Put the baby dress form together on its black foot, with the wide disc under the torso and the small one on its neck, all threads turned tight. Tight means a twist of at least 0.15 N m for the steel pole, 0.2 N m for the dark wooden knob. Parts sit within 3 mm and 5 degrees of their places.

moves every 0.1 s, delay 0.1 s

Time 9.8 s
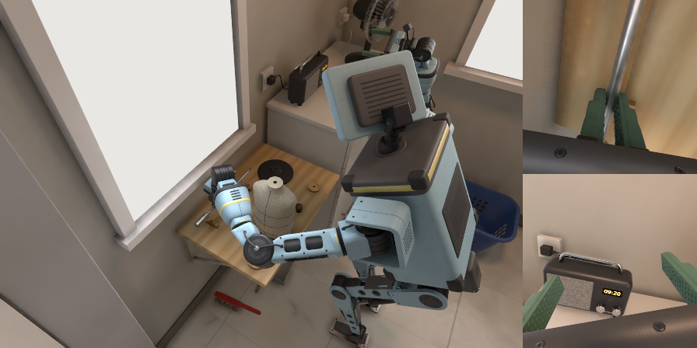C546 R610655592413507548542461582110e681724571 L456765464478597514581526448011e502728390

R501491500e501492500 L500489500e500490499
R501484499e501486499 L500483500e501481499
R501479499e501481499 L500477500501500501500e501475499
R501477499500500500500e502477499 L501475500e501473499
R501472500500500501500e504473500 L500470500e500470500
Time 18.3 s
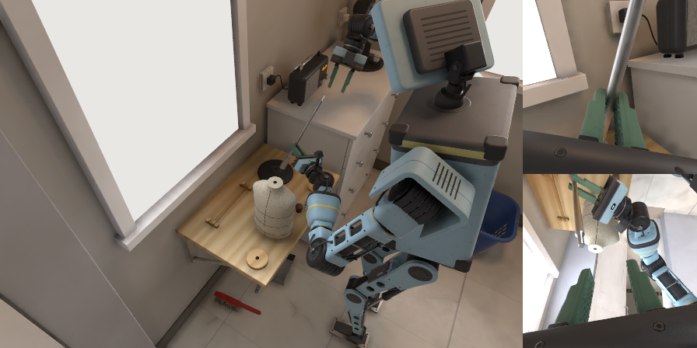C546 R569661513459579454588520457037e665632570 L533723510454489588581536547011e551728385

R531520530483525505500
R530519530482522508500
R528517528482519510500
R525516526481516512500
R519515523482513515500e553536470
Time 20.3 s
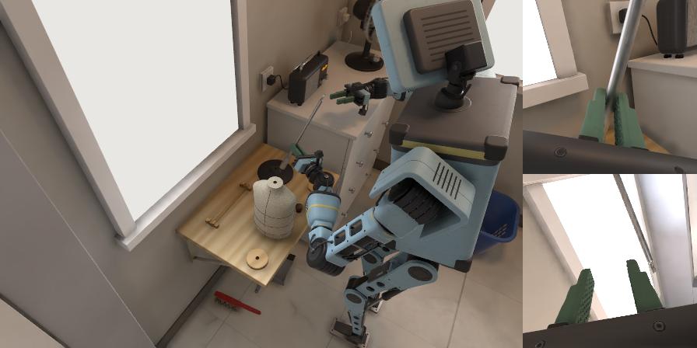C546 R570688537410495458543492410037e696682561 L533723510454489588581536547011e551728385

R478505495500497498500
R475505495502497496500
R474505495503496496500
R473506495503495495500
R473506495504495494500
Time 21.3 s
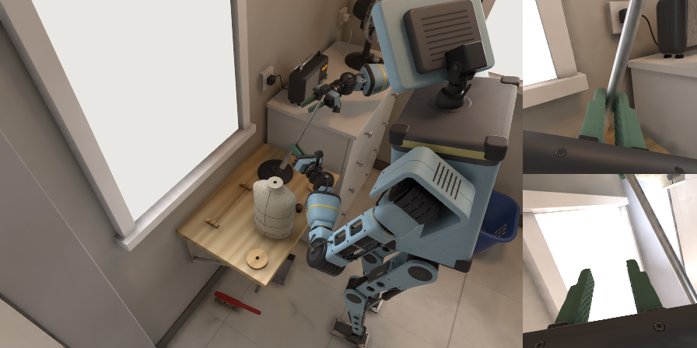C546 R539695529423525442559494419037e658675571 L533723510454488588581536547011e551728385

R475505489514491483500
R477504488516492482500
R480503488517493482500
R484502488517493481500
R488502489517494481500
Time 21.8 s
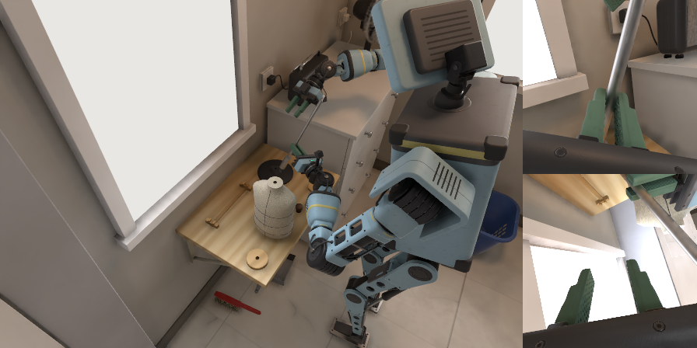C546 R528697523444561444568495427037e632656568 L533723510454488588581536547011e551728385

R491502489518495482500
R492501488519496482500
R494499488519496482500
R497499488518497482500
R499499488519498482500 L498502504500498499500
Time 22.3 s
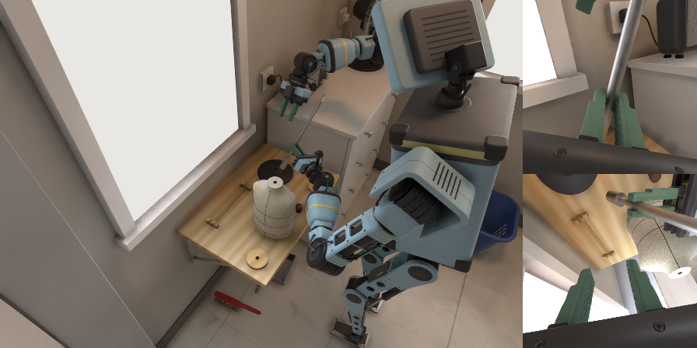C546 R523698517476591468572495431037e610640554 L533723510454488588581536547011e551728385

R500499488520498482500 L496506510500496497500
R502498488520499483500 L493509516501493494500
R503497487520500484500 L488512521503491491500
R504496488519501485500 L483511524504490489500
R504497489518502485500 L479509525505491488500
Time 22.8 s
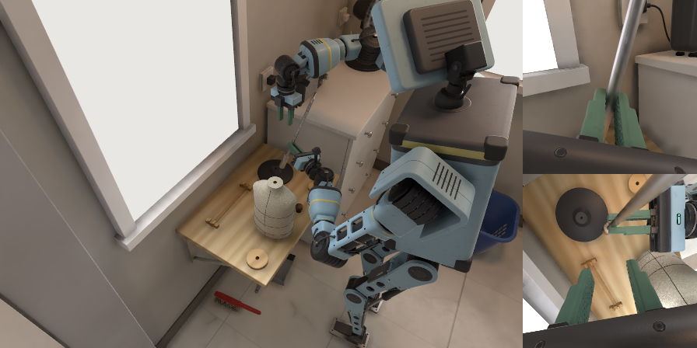C546 R524696511508600504571497429037e592633530 L528728518443492582578525557011e558730398

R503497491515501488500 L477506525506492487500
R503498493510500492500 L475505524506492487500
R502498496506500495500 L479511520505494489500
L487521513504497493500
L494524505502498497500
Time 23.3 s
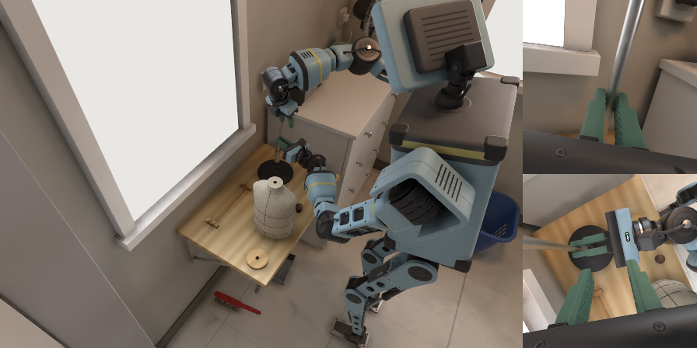C546 R526695507525594524569500428037e585634517 L517734530431499573573502569011e562726415

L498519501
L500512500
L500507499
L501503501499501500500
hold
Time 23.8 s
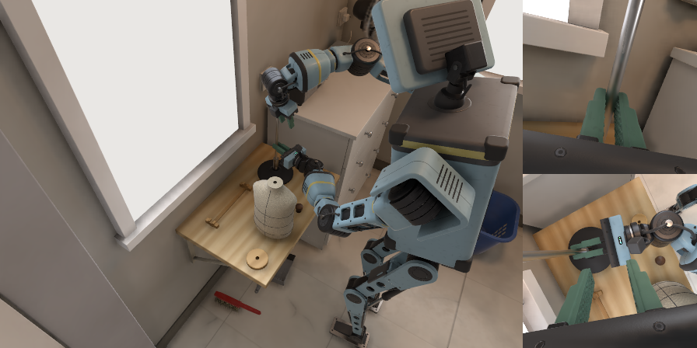C546 R525695507525594524569500428037e585634517 L515741531430499572572499570011e563726417

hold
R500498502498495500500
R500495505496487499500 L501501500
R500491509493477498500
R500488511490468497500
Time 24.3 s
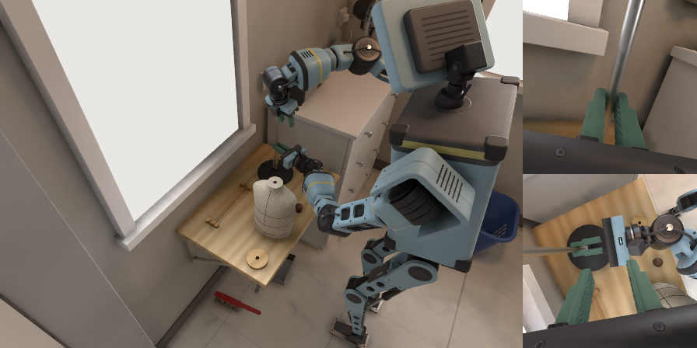C546 R525693508523595523579496438037e587633520 L515741531430499572572499569011e563726417

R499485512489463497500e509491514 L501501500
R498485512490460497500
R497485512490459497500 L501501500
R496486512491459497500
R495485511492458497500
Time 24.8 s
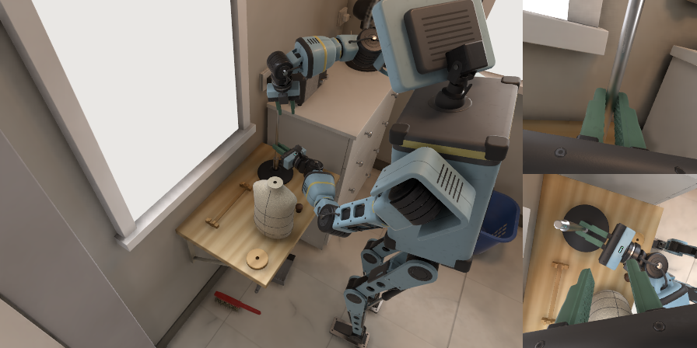C546 R524686515514597518598484509037e591630527 L515741531431499572572499569011e563725417

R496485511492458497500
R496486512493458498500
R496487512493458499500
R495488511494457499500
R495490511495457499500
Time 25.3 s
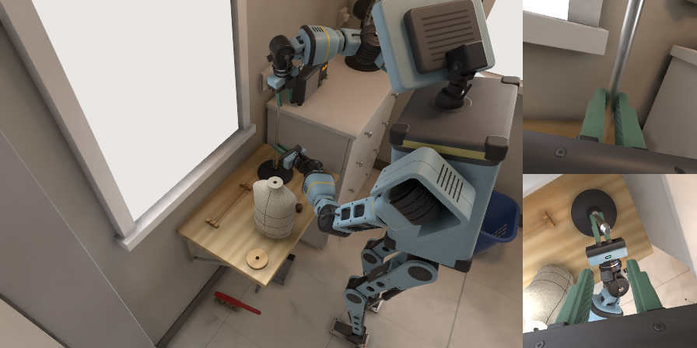C546 R522677522507599512553486584037e594630531 L515741531431499572572499569011e563725417

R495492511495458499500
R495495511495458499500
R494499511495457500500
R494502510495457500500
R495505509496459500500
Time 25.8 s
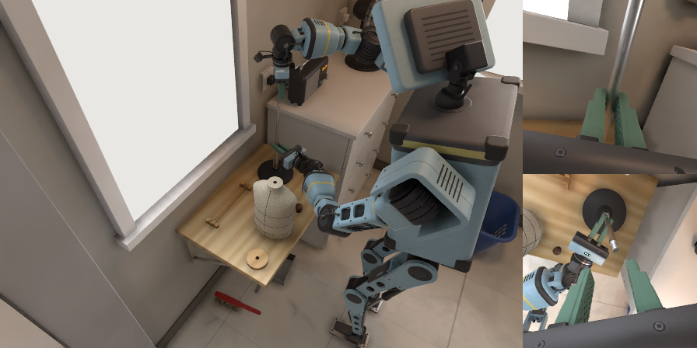C546 R519675527502600506483494598037e594632534 L515741531431499572572499569011e563725417

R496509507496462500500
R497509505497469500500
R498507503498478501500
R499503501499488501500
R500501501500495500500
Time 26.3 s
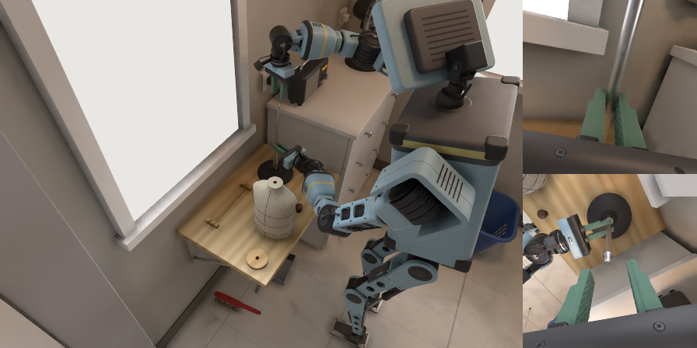C546 R517679530500600501432499573037e594636535 L515741531431499572572499569011e563725417

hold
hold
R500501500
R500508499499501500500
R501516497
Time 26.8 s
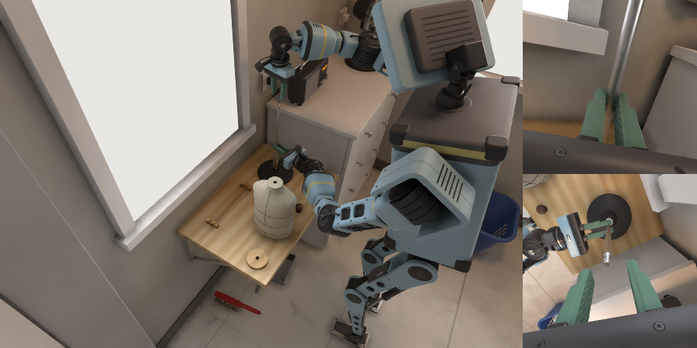C546 R517680530500600500431500572037e594637535 L515741531431499572572499569011e563725417

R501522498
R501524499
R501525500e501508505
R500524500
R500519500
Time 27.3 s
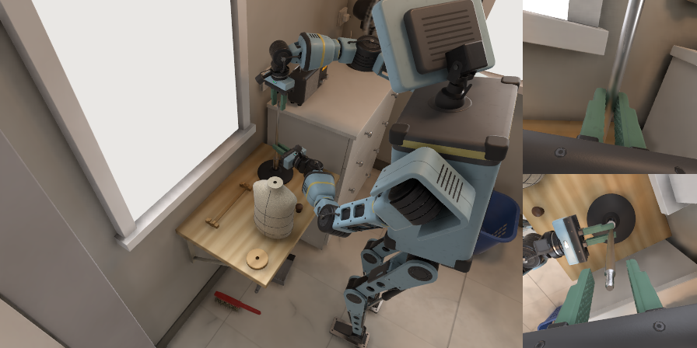C546 R517693529500600500431500572037e594642538 L515741531431499572572499569011e563725417

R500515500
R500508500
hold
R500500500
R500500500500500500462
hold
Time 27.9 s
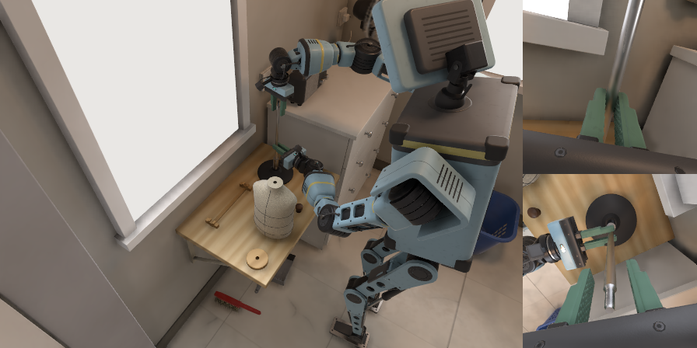C546 R517698529500600500431500572031e594644538 L515741531431499572572499569011e563725417

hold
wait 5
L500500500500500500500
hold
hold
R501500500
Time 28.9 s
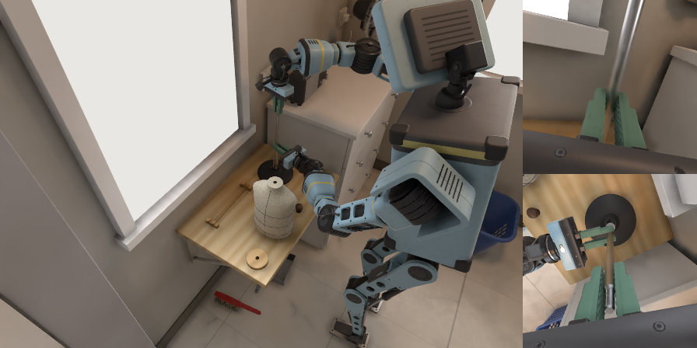C546 R517698529500600501431499572012e594644538 L515741531431499572572499569011e563725417

L500500500500500500525
hold
hold
hold
R501500500499507499500
R500500500499525499500
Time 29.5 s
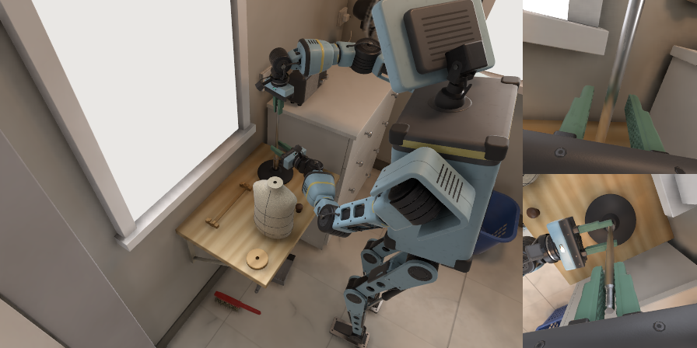C546 R517698529500600501432499573012e594644538 L515741531431499572572499569036e563725417

R500500501499540499500
R500500501499545499500
R500500501499545499500
R500500501499545499500
R500500501499546499500
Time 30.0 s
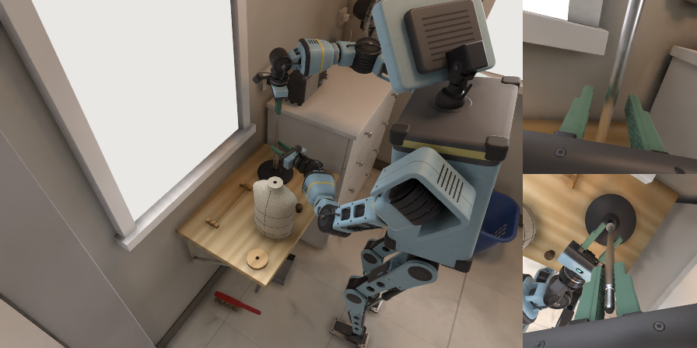C546 R517698529499600501510499600012e594643538 L515741531431499572572499569036e563725417

R500500501499546499500
R500500501499546500500
R500500502499545500500
R499500502499545500500
R499500502499546500500
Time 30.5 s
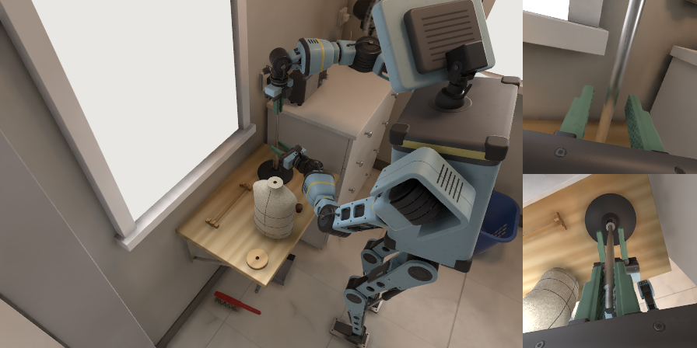C546 R517698529499600501577500563012e594642538 L515741531431499572572499569036e563725417

R500500502499547500500
R500499502499550500500
R499498502500554500500e500492497
R499498502500554500500
R500497502500554500500
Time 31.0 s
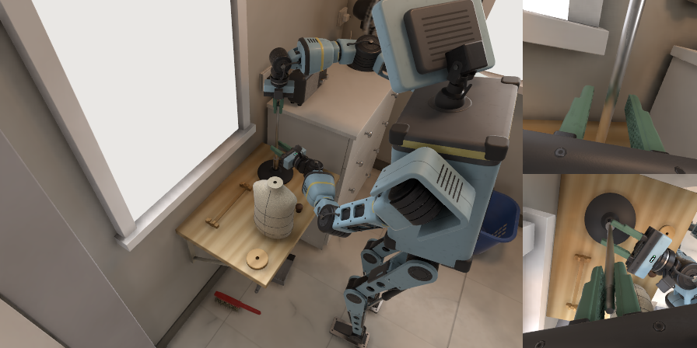C546 R517698529500600501593501464012e594639537 L515741531431499572572499569036e563725417

R500496502500555500500
R500495502500546500500
R500495501500524500500
R500495501500507500500
hold
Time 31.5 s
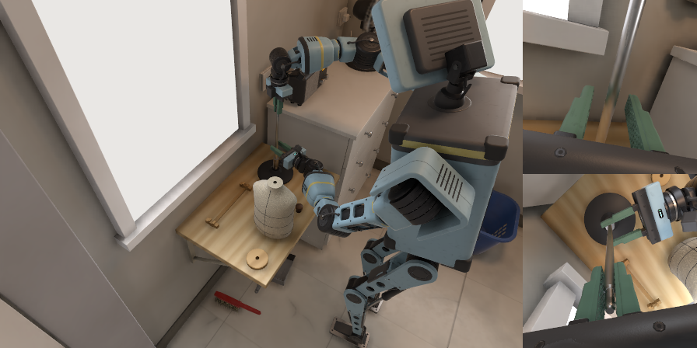C546 R517698529500600501554501416012e594638537 L515741531431499572572499569036e563725417

hold
R501500500
hold
hold
R500499501
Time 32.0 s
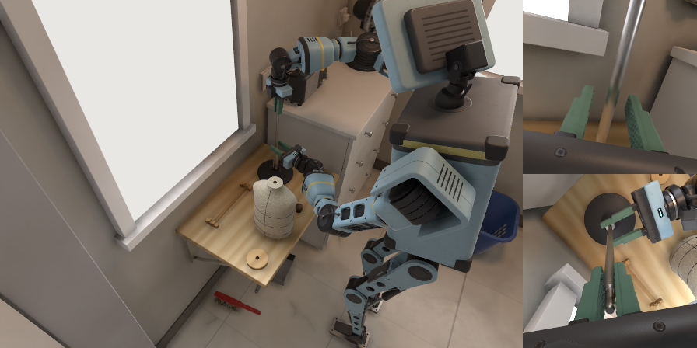C546 R517698529500600501553501415012e594638537 L515741531431499572572499569036e563725417

hold
R500500500
hold
hold
hold
R500500501500500500510 L508501492500499500500
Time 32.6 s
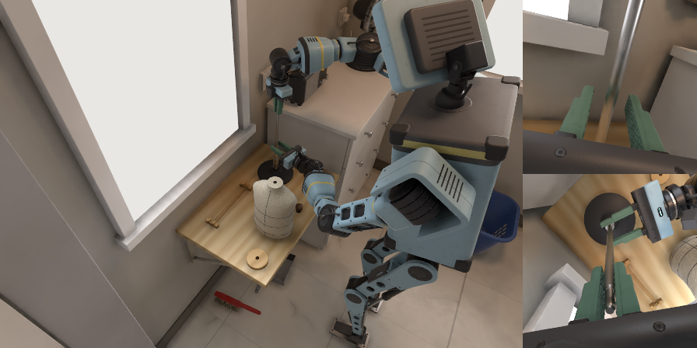C546 R517698529500600501553501415012e594638537 L515741531431499572572499569036e563725417

L517500483500498499503
L518492474501497499500
R501501499500496500500 L515482467502496499506
R500499500500477500500 L508472464502496498500
R499496501500458500500 L500464464502496497505
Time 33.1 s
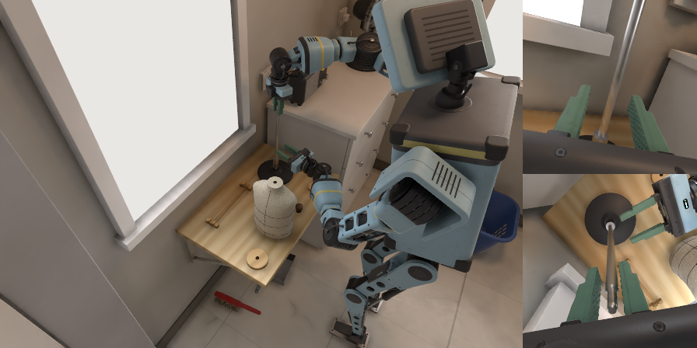C546 R517698529499600501559501419022e594638537 L523737518427500568568496573043e568733402

R500497501500449500500 L496461464503495497500
R500500500500447500500 L495462463503494497505
R500501500500447501500 L495463462502493496500
R500500500500448501500 L493464460502493496505
R500500500501448501500 L491468459502494496500e493498478
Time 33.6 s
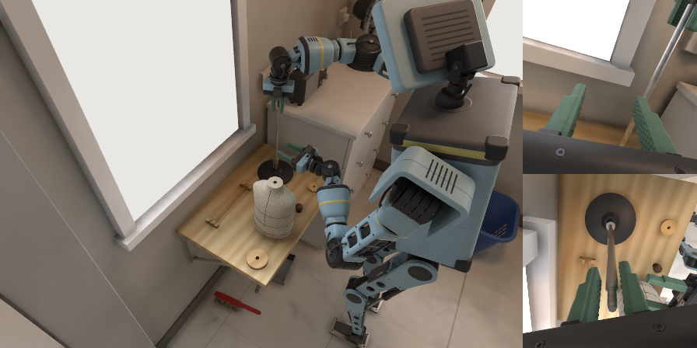C546 R517697530499600500600501504022e595641538 L521716497421503561560489579058e567735388

R500501500501447501500 L488471457501494495504
R500500500500447500500 L485475455501494495500
R500501500500447500500 L482482454501495494505
R500500500500447501500 L478489453501495494500
R500500500500447501500 L475495453501495495505
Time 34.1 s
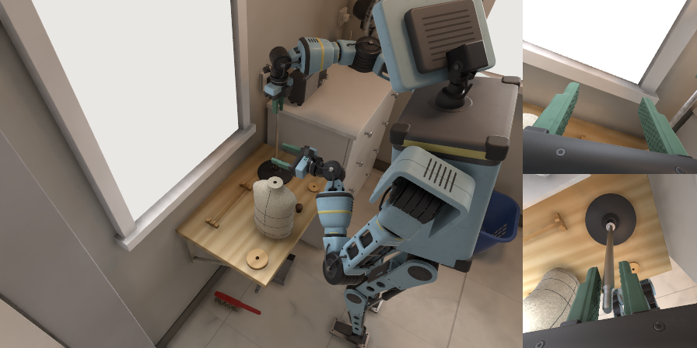C546 R517697530499600500550500587022e595643538 L513703472416510553551481584067e562732373

R500500500501448500500 L472502454501496494500
R500500500501448500500 L471507455501496494505
R499500499500447501500 L472512455499497494500
R500501500500447501500 L474517456498498494504
R500501500500448500500 L477522457497498494500
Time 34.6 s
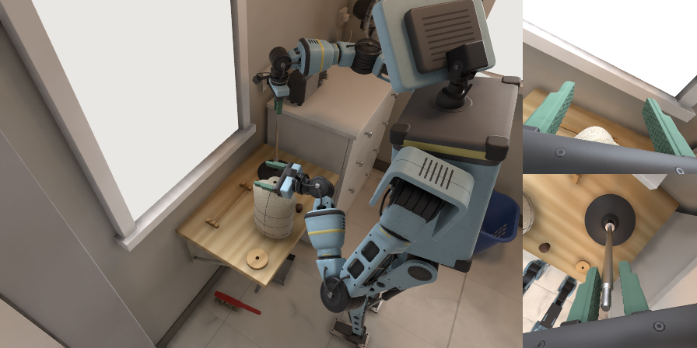C546 R517697529499600500444499583022e595645539 L497707445415521548543476587081e558722348

R500501500500448500500e499499499 L481527458495499493505e503475458
R500500500500447500500 L485533460492500493500
R501499500500447500500 L490539463491501494505
R500500500500447500500 L495544468490503494500
R500501500500447501500 L500547472489504493505
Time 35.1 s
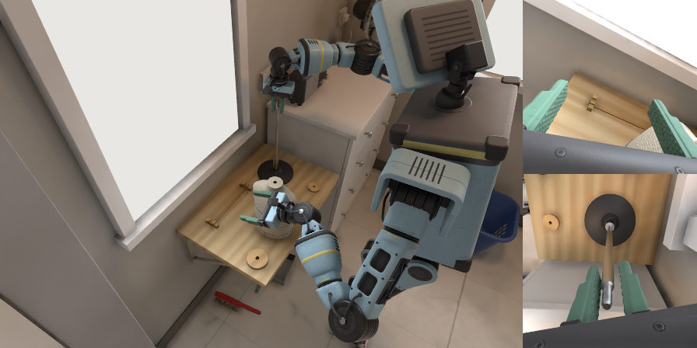C546 R517697530500600500400500497022e594645538 L490727425419538545542484589091e560708327

R500501500500447501500 L505549476489505494500
R500500501501448500500 L510550481490507494504
R500500500501448500500 L513550485490508494500
R500500499500447500500 L516550488490508494505e504499498
R500501500500447500500 L518548491491507494500e505504500
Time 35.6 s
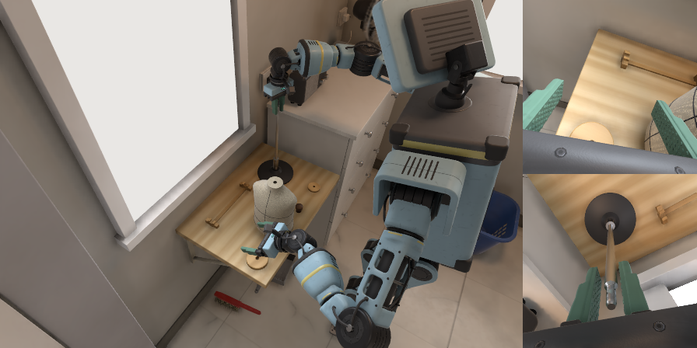C546 R517698529500600501441501419022e594646538 L494752415429554546551495586105e561702322

R500501501500451501478 L518543493492507495500e503504502
R500502500500470500500 L514532495494506496500e501503502
R500498500 L509520498496504497500e500502502
L505512499e499502501
R500499502500504500500
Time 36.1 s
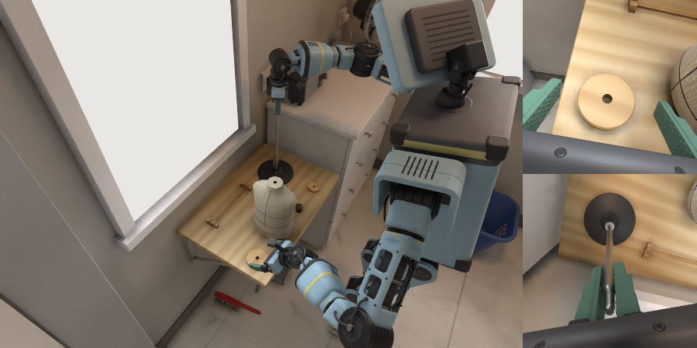C546 R517698529500600501494501400011e594647539 L501770412438564545560501580105e562704322

R500499502500523500500 L501500500
R500499502500544500500
R500499502500554500500
R500499502499556500500
R500499502499556500500
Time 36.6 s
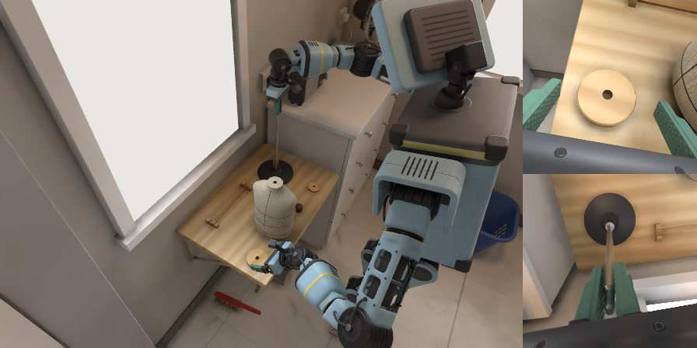C546 R517698529500600501435501424011e594647539 L501770412438564545560501580105e562704322

R500499502499555499500e500495498
R500499501499555500500
R500499501499556500500
R500499502499556500500
R500499501499555500500
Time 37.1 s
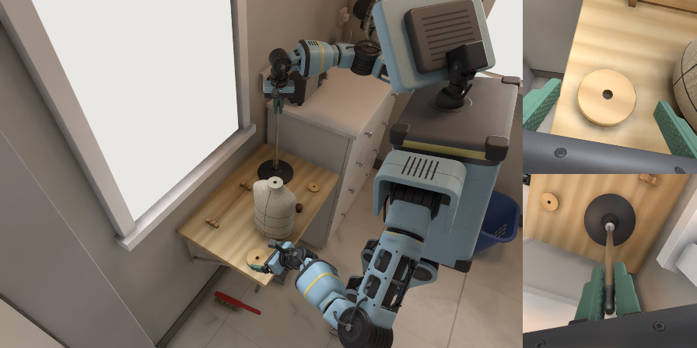C546 R517698529500600501401500517011e594645539 L501770412438564545560501580105e562704322

R499499501499555500500
R499499502499555500500
R499499501499555500500
R499499501499555500500
R499499501499555500500
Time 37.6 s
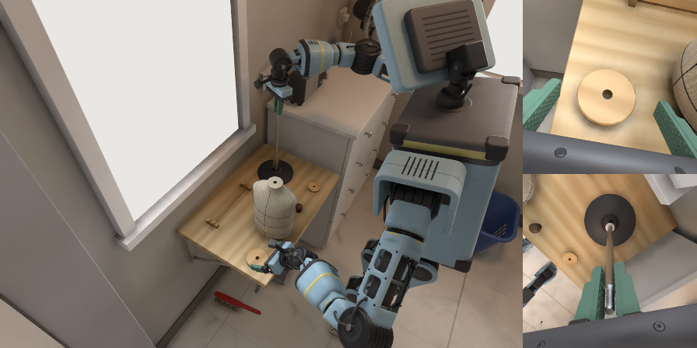C546 R517698529500600501474499597011e594644539 L501770412438564545560501580105e562704322

R499499501499555500500
R499499501499555500500
R500499501499555500500e501494500
R500499501499555500500
R499499501499555500500
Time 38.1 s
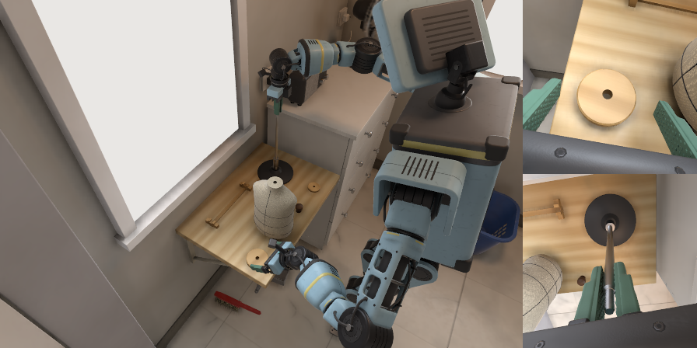C546 R517698529499600501570500571011e595642538 L501770412438564545560501580105e562704322

R499499501499554500500
R500499501499555500500
R500499501499555500500
R499499502499555500500
R499499502499555500500
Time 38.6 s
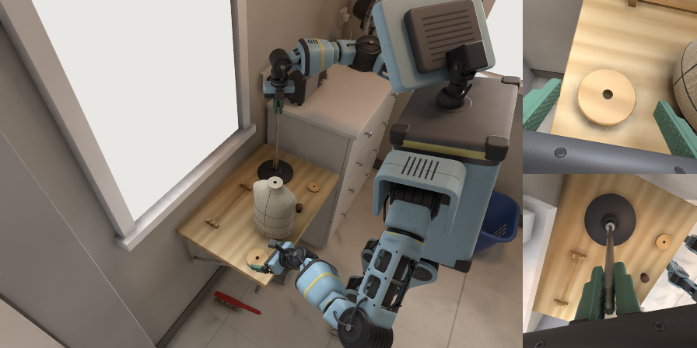C546 R517698529500600501597500477011e594641537 L501770412438564545560501580105e562704322

R500499502500555500500
R500499502500555500500
R500499502500552500500
R500499502500532500500
R500499502500511501500
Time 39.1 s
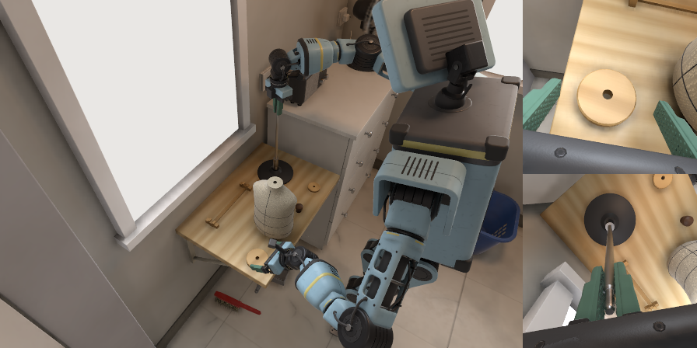C546 R517698529500600501544501410011e594640537 L501770412438564545560501580105e562704322

hold
R500499503
R500499503500501500510
hold
hold
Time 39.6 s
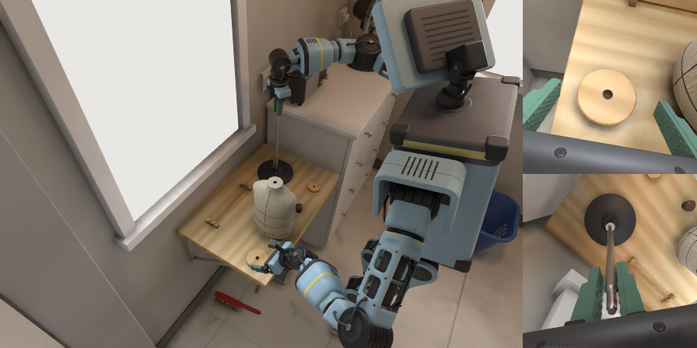C546 R517698530500600501542501409021e594639537 L501770412438564545560501580105e562704322

hold
R500500499500496501500e501496500
R500500500500477501500
R500499500500457500500
R500501500500448499500
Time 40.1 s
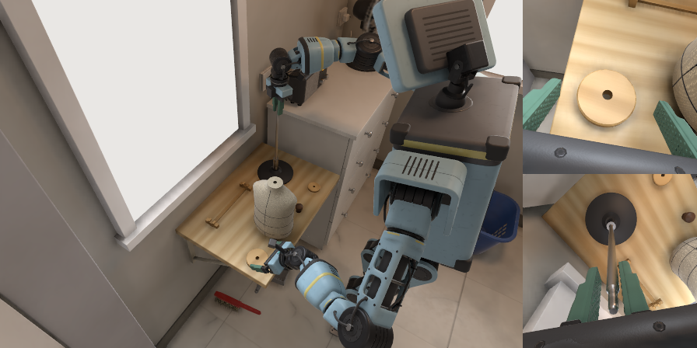C546 R517698530500600501570501428021e594639537 L501770412438564545560501580105e562704322

R500500500500446500500
R500500500500446500500
R500500501500446500500
R500500501500446500500
R501500500500446500500
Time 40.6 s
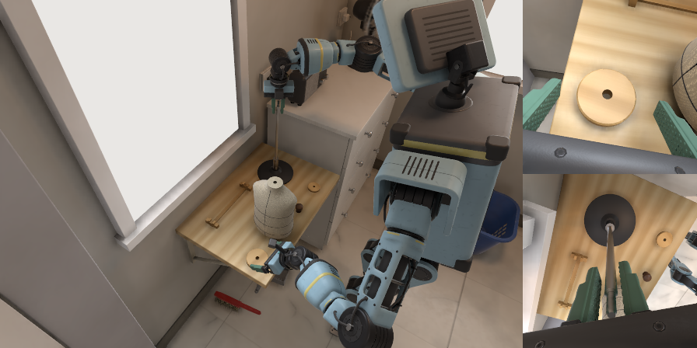C546 R517698530500600501597500523021e594642537 L501770412438564545560501580105e562704322

R500500500500446500500
R500500500500446500500
R500500500500446500500
R500500500500446500500
R500500500500446500500
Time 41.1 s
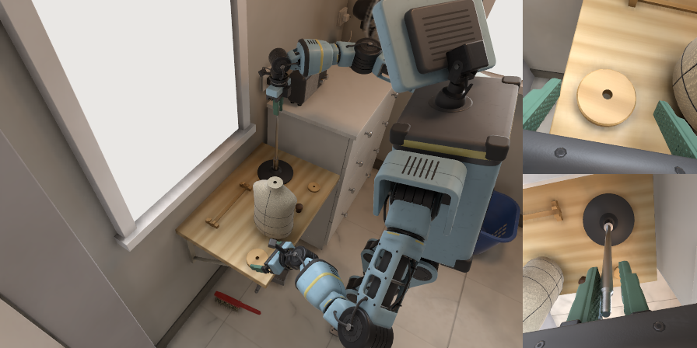C546 R517698530501600501520498598021e594644538 L501770412438564545560501580105e562704322

R500500500500446500500
R500500500500446500500
R500500501500446500500
R500500500500446500500e501499502
R500500500500446500500
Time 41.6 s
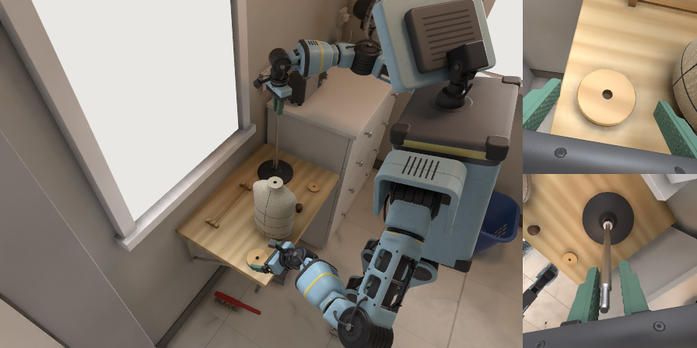C546 R517698530500600502433499574021e594645538 L501770412438564545560501580105e562704322

R500500500500446500500
R500499501500446500500
R500500500500446500500
R500501500500447500500
R500500500500446499500
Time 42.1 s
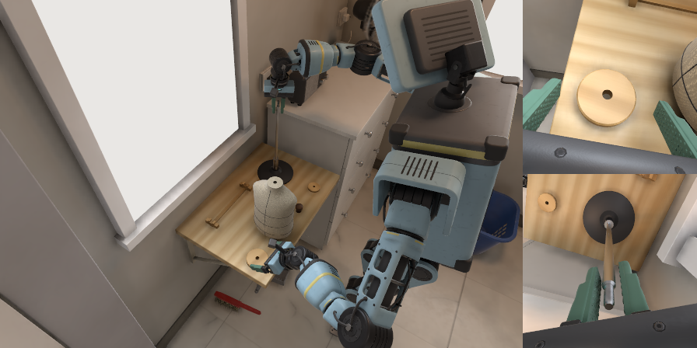C546 R517698530500600502404500470021e594646539 L501770412438564545560501580105e562704322

R500500501500446499500
R500500500500446500500
R500500500500446500500
R500500500500446500500
R500500500500450500500
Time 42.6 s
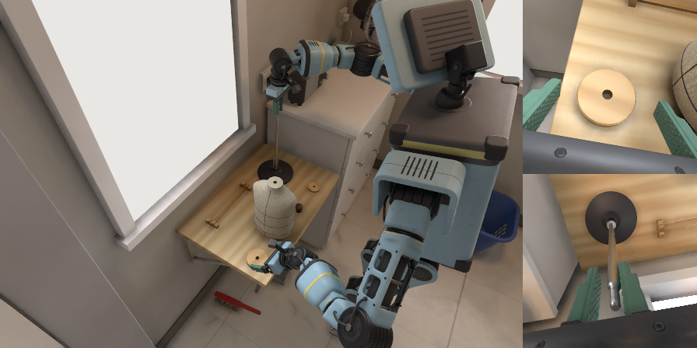C546 R517698530499600501467501406021e594647539 L501770412438564545560501580105e562704322

R500500501500469500500
hold
R501500500500499500500
R501500500500500500478
hold
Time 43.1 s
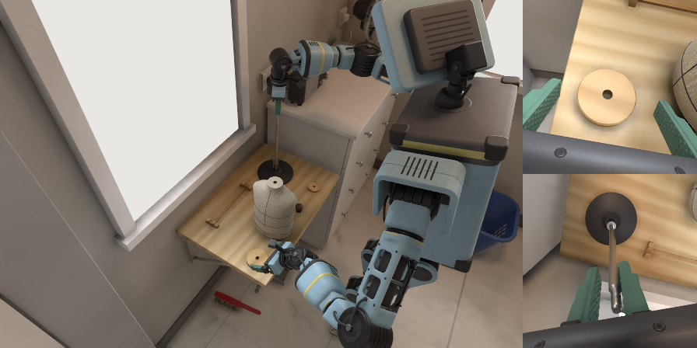C546 R517698530499600501494501400015e595647540 L501770412438564545560501580105e562704322

hold
hold
R500500503500504500500
R500500503500523500500e500496499
R500501503501544500500
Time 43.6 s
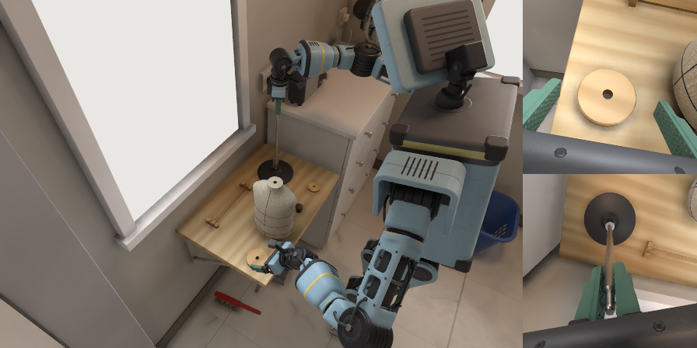C546 R517698529499600501480501402011e595647539 L501770412438564545560501580105e562704322

R500501503501554500500
R500501503501555500500
R500501504500555500500
R500501504500555500500
R500501503501556500500
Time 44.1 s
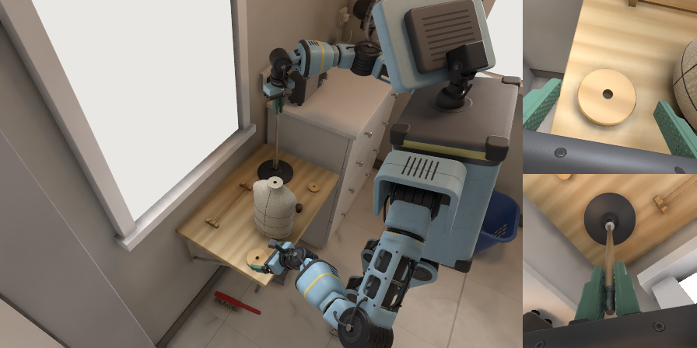C546 R517698530500600501406500465011e594646539 L501770412438564545560501580105e562704322

R500501503501556500500
R500501503500555500500
R500501503500555500500
R500501503501555500500
R500501503501555500500e501494500
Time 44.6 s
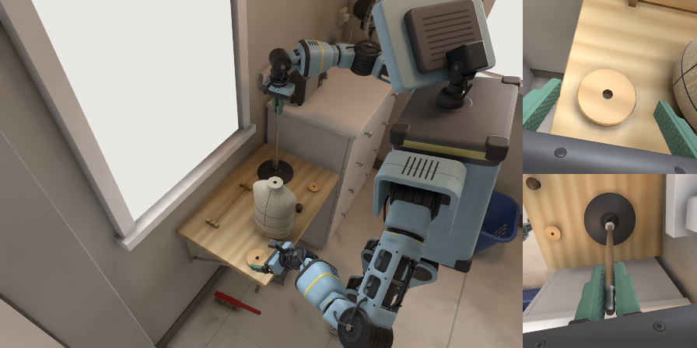C546 R517698529500600501422500563011e594645538 L501770412438564545560501580105e562704322

R500501503501555500500
R501501503501556500500
R501501503501555500500
R500501504501555500500
R500501503501555500500
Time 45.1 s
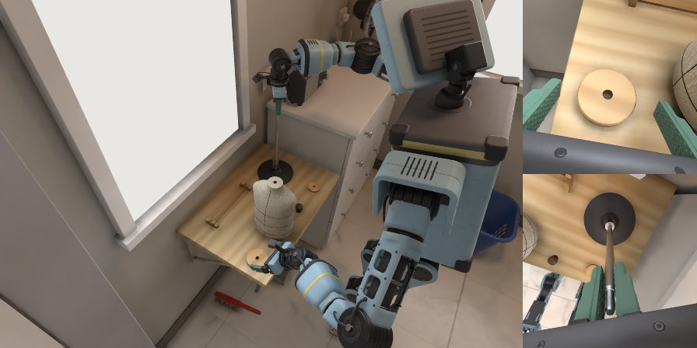C546 R517698529500600501515499599011e594644538 L501770412438564545560501580105e562704322

R501501503501555500500
R501501503501555500500
R501501504501556500500
R500501503501555500500
R500501503501555500500
